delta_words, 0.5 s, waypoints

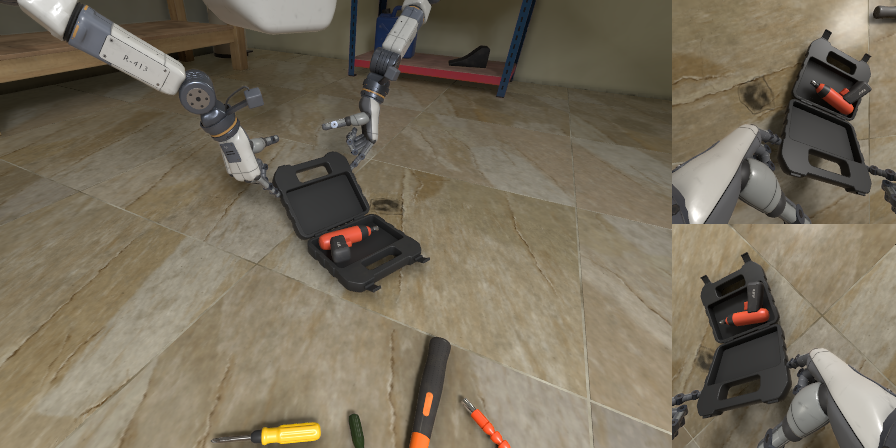R -124 339 698, 46 48 75, 4 83 -55, 73, tips 15 -12 123, 16 107 123, 6 44 75, -10 40 66, -22 39 59. L 16 339 811, -83 49 -27, -54 -83 16, 72, tips 15 12 123, 17 -105 124, 6 -44 74, -10 -40 66, -21 -39 60. Camera 490, 1 57 82, 100 -2 0

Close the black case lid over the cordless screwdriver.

R right 2 away 5 tipaway 1 tipright 1 close 2t500500500i499497502m500500500r500500500l500500500 L left 6 up 1 near 2 tipnear 1 tipleft 1 close 16t500500500i500514503m500500500r500499500l500500500
